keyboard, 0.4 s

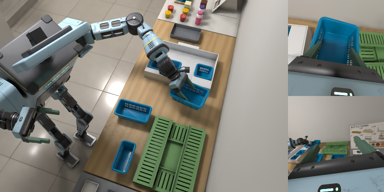R -331 861 456, 99 7 -10, -10 -2 -100, 110. L 264 1141 814, 65 67 -35, -48 0 -88, 87. Base. Camera 1258, 1 82 57, 100 -2 0

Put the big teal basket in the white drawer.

L> a14 r28 w72 q2 z2
